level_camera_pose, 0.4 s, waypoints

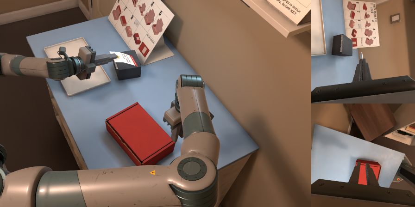R 157 938 613, 0 100 0, -78 0 -63, 20. L -98 935 987, 72 30 63, 23 -95 19, 0. Base. Camera 1900, 7 78 62, 100 -8 0
R539734403500600500422500437020 L476734497572530563523405519000 B500500500

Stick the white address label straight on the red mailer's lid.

R539735404 L488733455561516577511401511000
